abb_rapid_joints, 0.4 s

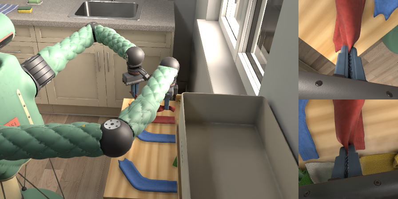R joints 95 -12 -89 77 -85 91 -106, 647 407 96, 0 0 -100, -25 97 0, 3. L joints 128 92 -119 137 95 -97 3, 471 458 95, 0 0 -100, -69 -72 0, 3. Torso joints 463. Camera 897 -751 933, -23 79 -56, 96 29 3
T_ROB_R: MoveAbsJ [95.4,-11.6,-89.4,76.9,-85.0,90.5,-105.9], vmax, fine, tool0;
T_ROB_R: g_MoveTo 3.3;
T_ROB_L: MoveAbsJ [127.7,91.7,-118.9,137.4,95.3,-96.6,2.6], vmax, fine, tool0;
T_ROB_L: g_MoveTo 3.3;
Set_torso [462.5];

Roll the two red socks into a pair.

T_ROB_R: MoveAbsJ [94.7,-12.6,-90.1,76.1,-85.7,89.6,-105.8], vmax, fine, tool0;
T_ROB_R: g_MoveTo 0.0;
T_ROB_L: MoveAbsJ [126.4,93.3,-119.2,137.3,93.4,-96.2,1.1], vmax, fine, tool0;
T_ROB_L: g_MoveTo 0.0;
